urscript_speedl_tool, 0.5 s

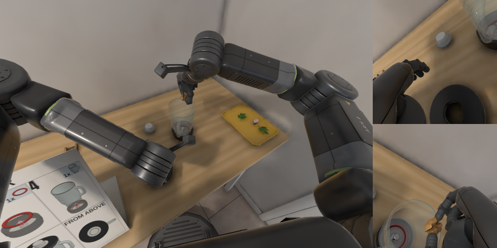R -4 332 408, 0 100 -1, -34 1 94, 12, tips 18 27 106, 18 65 108, 6 45 64, -10 42 58, -22 41 52. L -111 460 220, 0 100 0, 57 0 -82, 96, tips 15 28 113, 21 -122 114, 4 -122 115, -13 -122 111, -28 -117 92. Base. Head -10 49. Camera 540, 0 76 65, 100 0 0

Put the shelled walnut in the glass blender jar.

speedl(in_tool([0.007, 0.004, 0.004, -0.01, -0.01, 0.02]), a=5) # right
rq_move(232) # right
set_thumb([0.000, 0.000, 0.000]) # right
set_index([0.000, 0.000, 0.000]) # right
set_middle([0.000, 0.000, 0.000]) # right
set_ring([-0.001, 0.002, -0.002]) # right
set_little([0.000, 0.000, 0.000]) # right
speedl(in_tool([0.000, 0.001, 0.000, 0.00, 0.00, 0.00]), a=5) # left
rq_move(1) # left
set_thumb([0.000, 0.000, 0.000]) # left
set_index([0.000, 0.000, 0.000]) # left
set_middle([0.000, 0.000, 0.000]) # left
set_ring([0.000, 0.000, 0.000]) # left
set_little([0.000, 0.000, 0.000]) # left
set_base([0.000, 0.000, 0.000])
set_head([0.00, 0.00])
